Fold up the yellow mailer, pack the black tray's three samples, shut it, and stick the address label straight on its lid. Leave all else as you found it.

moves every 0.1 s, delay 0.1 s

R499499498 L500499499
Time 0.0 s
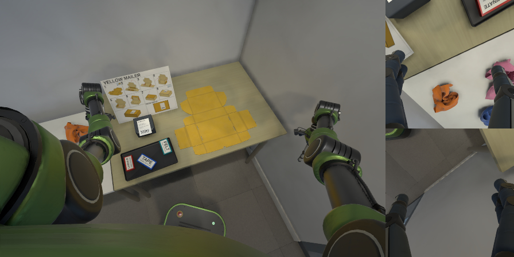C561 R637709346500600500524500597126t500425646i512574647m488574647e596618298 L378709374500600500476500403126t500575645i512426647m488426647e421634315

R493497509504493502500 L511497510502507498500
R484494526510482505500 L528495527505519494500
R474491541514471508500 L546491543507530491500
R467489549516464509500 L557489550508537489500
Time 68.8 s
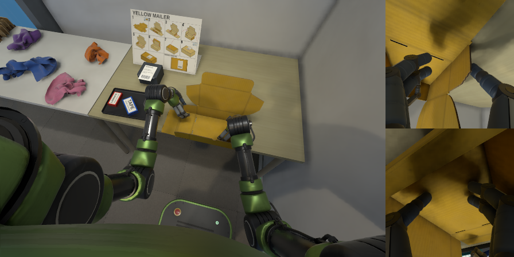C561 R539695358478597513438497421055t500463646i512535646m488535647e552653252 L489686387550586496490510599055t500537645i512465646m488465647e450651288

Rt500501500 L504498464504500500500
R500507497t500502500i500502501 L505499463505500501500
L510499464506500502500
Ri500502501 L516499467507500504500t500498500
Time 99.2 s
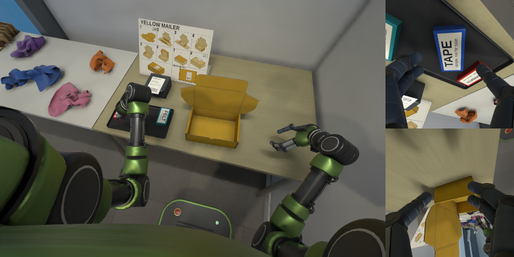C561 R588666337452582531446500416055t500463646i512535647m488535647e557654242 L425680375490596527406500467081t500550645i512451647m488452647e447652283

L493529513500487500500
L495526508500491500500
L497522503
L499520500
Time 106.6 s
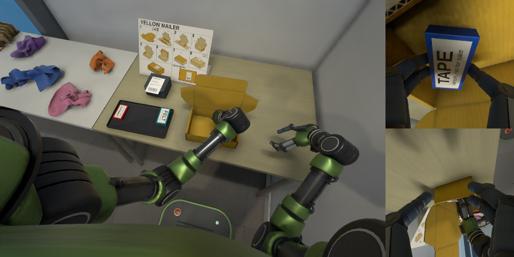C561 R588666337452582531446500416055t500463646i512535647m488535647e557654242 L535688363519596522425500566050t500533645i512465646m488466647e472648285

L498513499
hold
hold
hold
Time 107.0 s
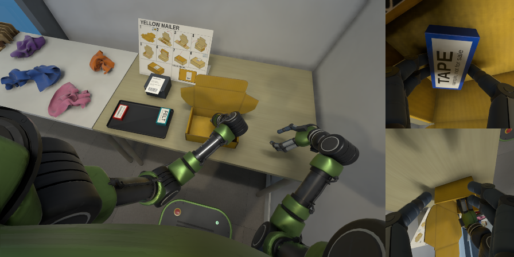C561 R588666337452582531446500416055t500463646i512535647m488535647e557654242 L535694363519596522425500566050t500533645i512465646m488466647e471649284

hold
Lt500488498i500510499m500512498
Lt500496500i500503500m500504500
Lt500501500i500499500m500499500
Lt500502500i500498500m500498500
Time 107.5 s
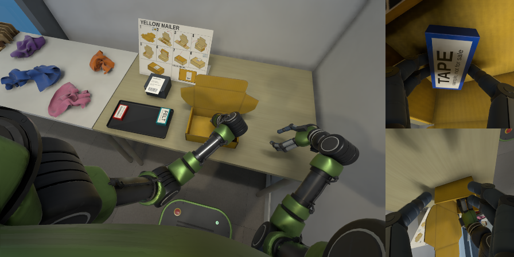C561 R588666337452582531446500416055t500463646i512535647m488535647e557654242 L535694363519596522425500566051t500533645i512465647m488466647e471649284

Lt500503500i500497500m500497500
Lt500504500i500496500m500496500
Lt500507500i500495500m500495500
Lt500505500i500497500m500497500
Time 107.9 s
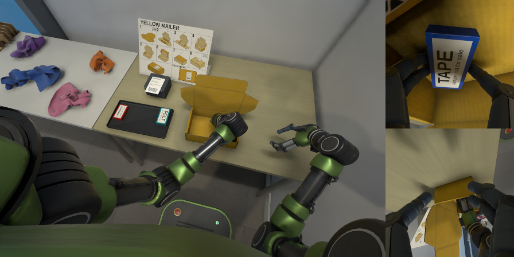C561 R588666337452582531446500416055t500463646i512535647m488535647e557654242 L535694363519596522425500566059t500538645i512461647m488462647e471649285

hold
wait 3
L500497500
L500483500
L500466500
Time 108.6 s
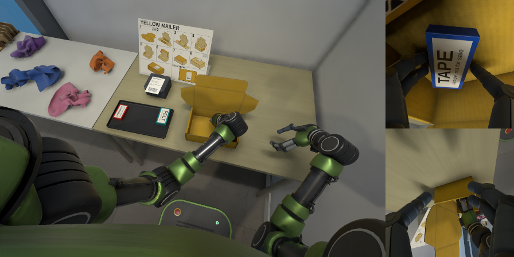C561 R588666337452582531446500416055t500463646i512535647m488535647e557654242 L535694363519596522425500566065t500541645i512459647m488460647e471648285

L499451499
L497444498
L488443492
L476448487500499500500
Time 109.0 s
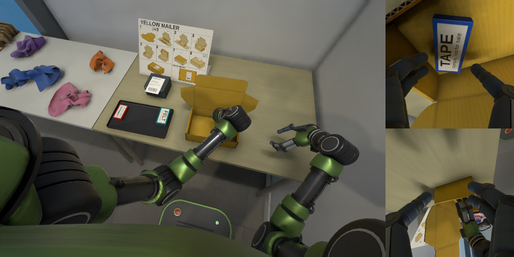C561 R588666337451582531446500416055t500463646i512535647m488535647e557654242 L535682363519596522425500566065t500542645i512459647m488460647e473648286

L456464491499497500500
L438481499498495501500
L426496508497493501500
L421502513497492501500
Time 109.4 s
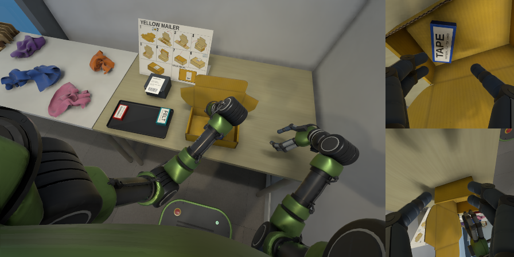C561 R588666337451582531446500416055t500463646i512535647m488535647e557654242 L524669361519596522423500564065t500542645i512459647m488460647e468649284

L419505515498491502500
L418506515498491502500
L419506515498491502500
L419506514498491502500
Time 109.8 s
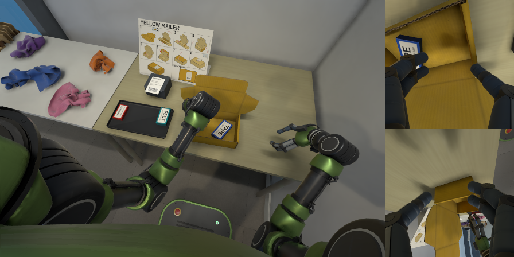C561 R588666337451582531446500416055t500463646i512535647m488535647e557654242 L500670366516597521418501557065t500542645i512459647m488460647e459652281

L420506515498491502500
L421506515498491502500
L422506515498492502500
L423505514498492502500
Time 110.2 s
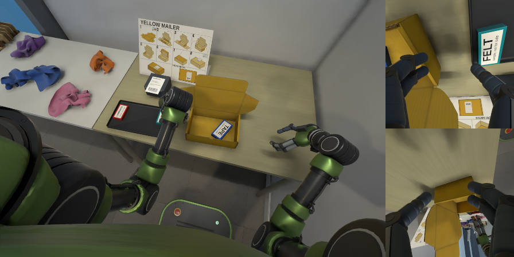C561 R588666337451582531446500416055t500463646i512535647m488535647e557654242 L475672371513597519413502549065t500542645i512459647m488460647e453653279

L423505514498492502500
L424504514498491502500
L424504514498491502500
L424504514498492502500
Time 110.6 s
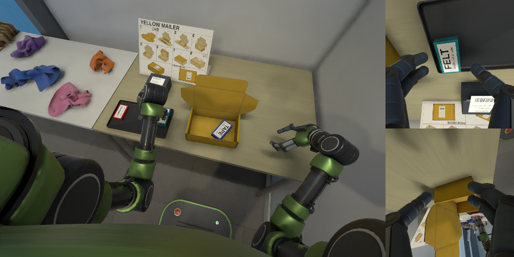C561 R588666337452582531446500416055t500463646i512535647m488535647e557654242 L451674375510598517409502541065t500542645i512459647m488460647e449653280

L424504514498492502500
L424504514498492502500
L424504514498492502500
L425504514498492502500
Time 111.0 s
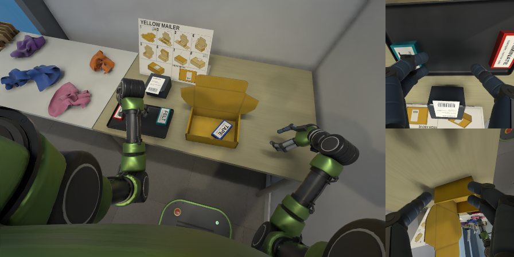C561 R588666337452582531446500416055t500463646i512535647m488535647e557654242 L428675380507599516406501533065t500542645i512459647m488460647e446652285

L429504513498492502500
L437503511499493502500
L456502508
L475500504500497501500
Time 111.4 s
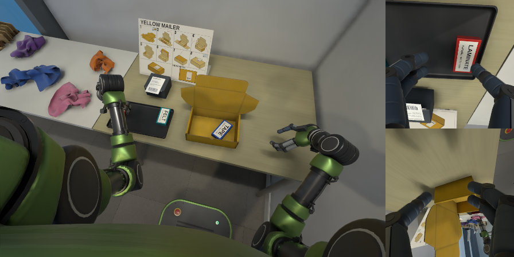C561 R588666337452582531446500416055t500463646i512535647m488535647e558654242 L406677384505599514403501525065t500542645i512459647m488460647e440649293

hold
hold
hold
hold
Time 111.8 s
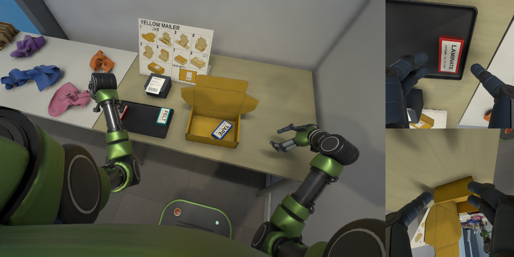C561 R588666337452582531446500416055t500463646i512535647m488535647e557654242 L399677386504599513403500523065t500542645i512459647m488460647e438648295

L503511506500501500500t500501500i500499500m500499500
L505523512
L506531515500502500500
L506532513
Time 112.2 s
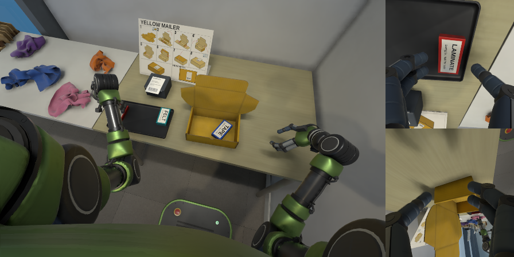C561 R588666337452582531446500416055t500463646i512535647m488535647e558654242 L400681388504599513403500523066t500542645i512459647m488459647e438648296

L504527509
L503522504
L505514500
L509508497
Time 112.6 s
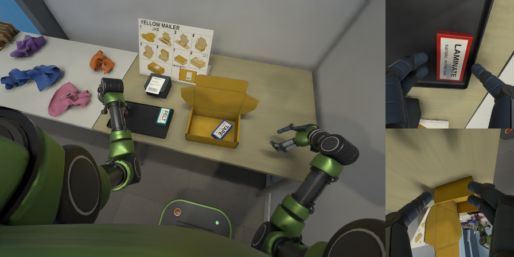C561 R588666337452582531446500416055t500463646i512535647m488535647e558654242 L401690391504599513403501525066t500542645i512459647m488459647e438648297

L512503496
L512500496
L507499497
L502500499
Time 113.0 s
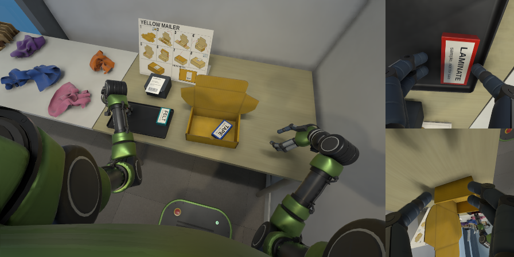C561 R588666337452582531446500416055t500463646i512535647m488535647e557654242 L405691390504599513403500525067t500543645i512459647m488459647e440649295

L499505500
L498509500
L499509499
hold
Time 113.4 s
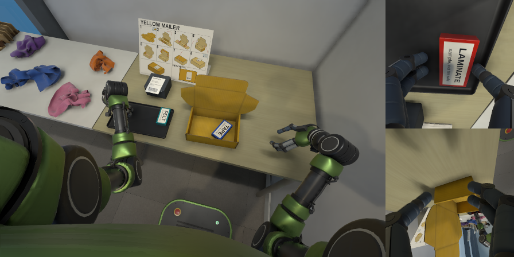C561 R588666337452582531446500416055t500463646i512535647m488535647e558654242 L405693390504599513403500525067t500543645i512459647m488459647e440649295

hold
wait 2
Lt500492500i500508500m500508500
L500499500t500488500i500512500m500512500
Lt500501500i500512500m500512500
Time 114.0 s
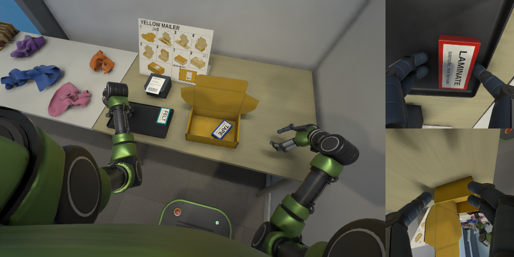C561 R588666337452582531446500416055t500463646i512535647m488535647e558654242 L405694390504599513403500525065t500542646i512460647m488460647e440649295

Lt500505500i500512500m500512500
Lt500496499i500501499m500502499
Lt500486498i500503499m500503499
Lt500480497i500505498m500506498
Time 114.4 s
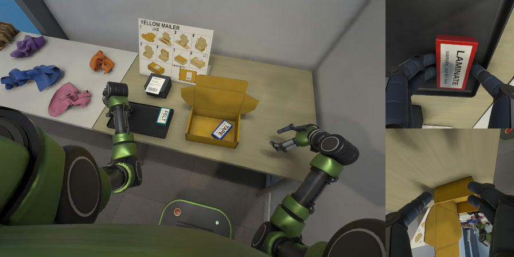C561 R588666337452582531446500416055t500463646i512535647m488535647e558654242 L405694390504599513403500525049t500539646i512473647m488473647e440649295

Lt500482496i500512497m500512497
L499499499t500485496m500514496
Lt500484496i500515496m500516496
hold
L499499500m500515496
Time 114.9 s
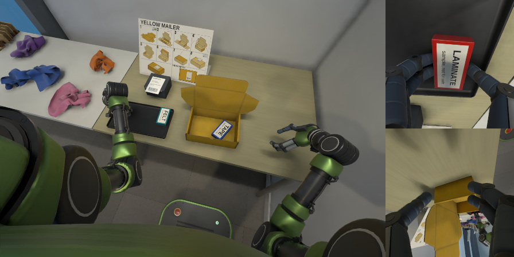C561 R588666337452582531446500416055t500463646i512535647m488535647e558654242 L404694390504599513403500525045t500532645i512470646m488471646e439649295

L499499500
L498499500
hold
hold
L499492499
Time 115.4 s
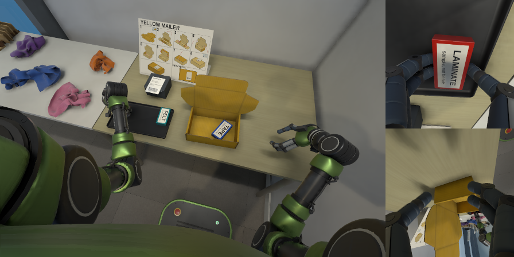C561 R588666337452582531446500416055t500463646i512535647m488535647e558654242 L404694390504599513403500525044t500532645i512471646m488471646e439648295

L499481499
L499469499
L500462499
L500466499
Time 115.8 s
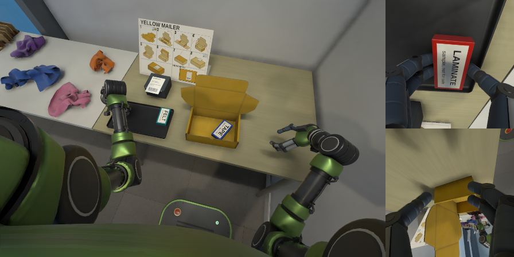C561 R588666337452582531446500416055t500463646i512535647m488535647e558654242 L404690390504599513403500525044t500532645i512471646m488471646e439648296

L500477499
hold
hold
hold
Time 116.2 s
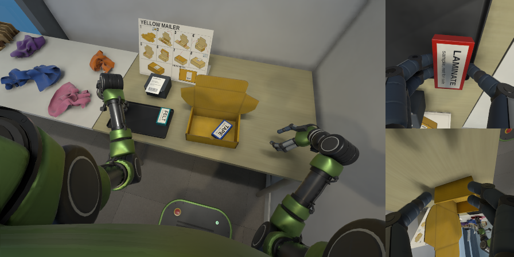C561 R588666337452582531446500416055t500463646i512535647m488535647e558654242 L403682390504599513403500525044t500532645i512471646m488471646e439648297

hold
L518496495500508500500
L538493490500516500500
L558491484500525500500
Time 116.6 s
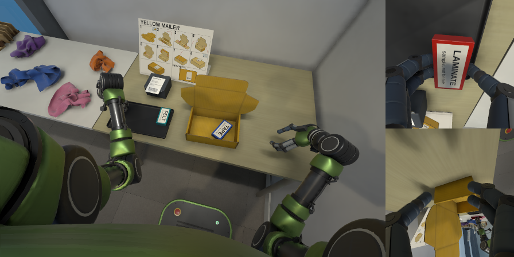C561 R588666337452582531446500416055t500463646i512535647m488535647e558654242 L406681390504599513404500528044t500532645i512471646m488471646e439648297

L570490480500530500500
L576489478500532500500
L579488478500533500500
L579488478500534500500
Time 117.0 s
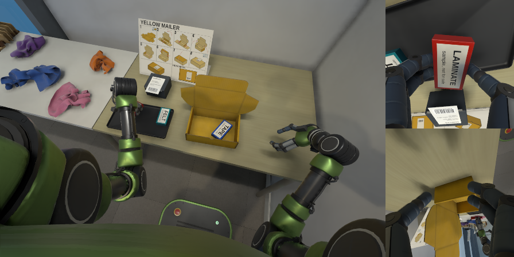C561 R588666337452582531446500416055t500463646i512535647m488535647e557654242 L427678384507599511417500556044t500532645i512471646m488471646e444651288

L579488479500534499500
L578488479500534499500
L578489479500534499500
L577489479500533499500
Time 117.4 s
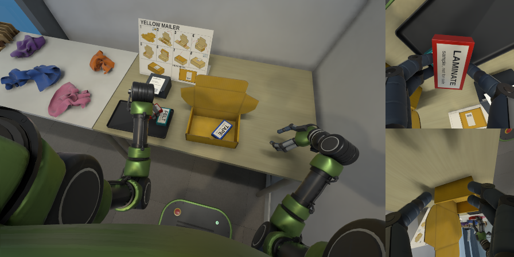C561 R588666337452582531446500416055t500463646i512535647m488535647e557654242 L451675378511599508442500582044t500532645i512471646m488471646e448653280

L576489479500533499500
L575488479500532499500
L575489480500532499500
L575489480499532499500
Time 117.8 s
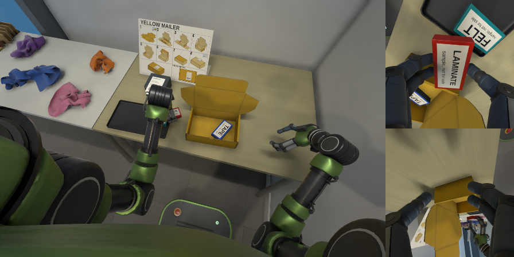C561 R588666337452582531446500416055t500463646i512535647m488535647e557654242 L475672372512599504474500596044t500532645i512471646m488471646e450653277

L574489481499532499500
L572491484499530499500
L567496489500527499500
L554507498500519499500
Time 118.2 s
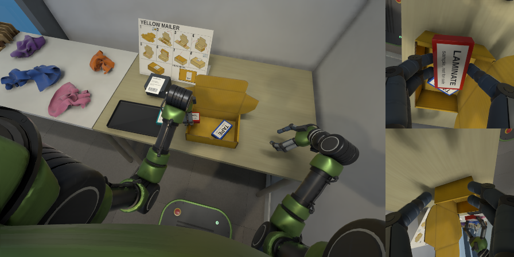C561 R588666337452582531446500416055t500463646i512535647m488535647e557654242 L497669366513599499507500600044t500532645i512471646m488471646e454653280

L539519506
L523531508
L511539505
L503542501
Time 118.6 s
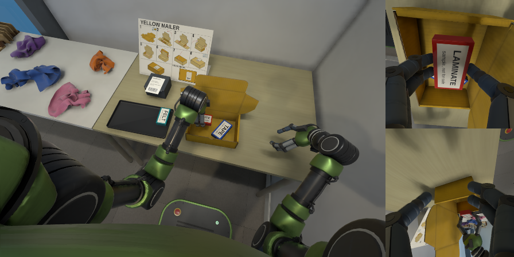C561 R588666337452582531446500416055t500463646i512535647m488535647e557654242 L510676367513599497520501598044t500532645i512471646m488471646e458652282

L500542499
L499536499
L499530500
L499524499
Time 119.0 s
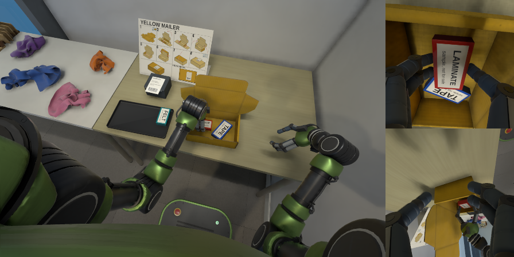C561 R588666337452582531446500416055t500463646i512535647m488535647e557654242 L510689367513599497520501598044t500532645i512471646m488471646e456652280

L500519499
L500513499
hold
hold
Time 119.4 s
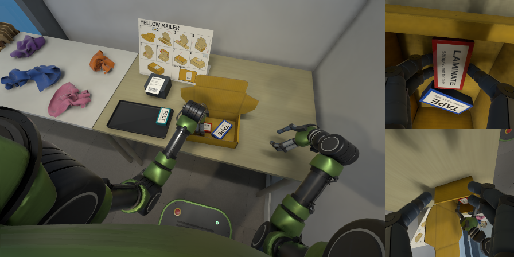C561 R588666337452582531446500416055t500463646i512535647m488535647e557654242 L510694367513599497519500598044t500532645i512471646m488471646e455653279

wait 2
Lt500488498i500511498m500511497
Lt500496499i500504499m500504499
Lt500501500i500499500m500499500
Lt500502500i500498500m500498500
Lt500503500i500497500m500497500
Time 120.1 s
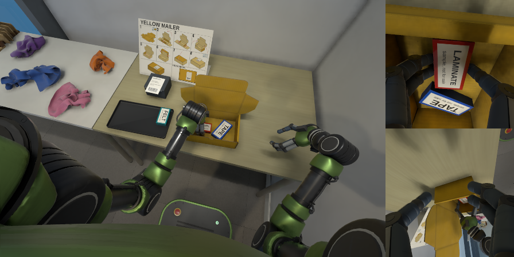C561 R588666337452582531446500416055t500463646i512535647m488535647e557654242 L510694367513599497519500598047t500534645i512469646m488470646e455653279

Lt500504500i500496500m500496500
Lt500505500i500494500m500493500
Lt500503500i500494500
hold
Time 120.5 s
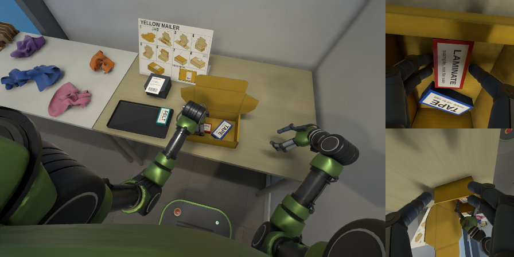C561 R588666337452582531446500416055t500463646i512535647m488535647e557654242 L510694367513599497519500598058t500539645i512464646m488464646e455653279

hold
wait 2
L499497499
L499483499
L499466500
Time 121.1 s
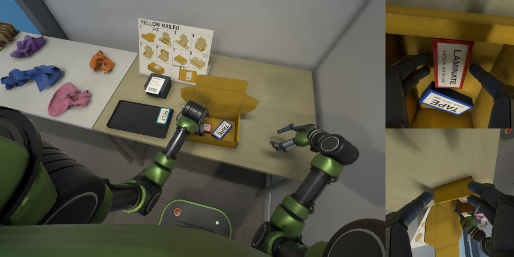C561 R588666337452582531446500416055t500463646i512535647m488535647e557654242 L510694367513599497519500598060t500539645i512462646m488462646e455653279

L500451500
L498444499
L490444492500499500500
L480449487500496499500
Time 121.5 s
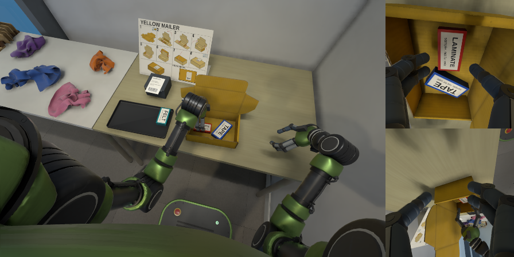C561 R588666337452582531446500416055t500463646i512535647m488535647e557654242 L510680367514599498519500598060t500539645i512462646m488462646e457652281

L467463489501485498500
L458480496501474498500
L454493503502465497500
L453501508502460497500
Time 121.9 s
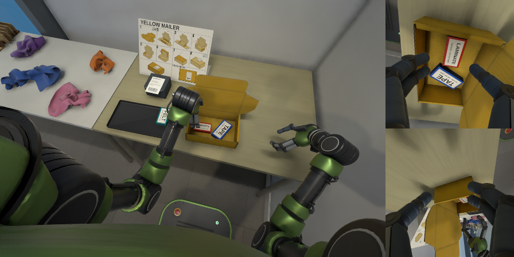C561 R588666337452582531446500416055t500463646i512535647m488535647e557654242 L499669365516599502498498600060t500539645i512462646m488462646e454653279

L453504510502459497500
L453505511502458497500
L454505511503458497500
L454505511503458497500
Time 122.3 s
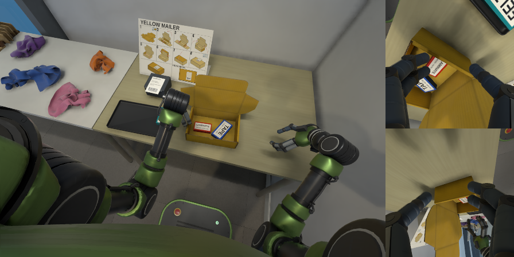C561 R588666337452582531446500416055t500463646i512535647m488535647e557654242 L486670369517598510460498591060t500539645i512462646m488462646e452653276

L454506511503458497500
L455507511503459497500
L456508512503458497500
L458510513503459497500
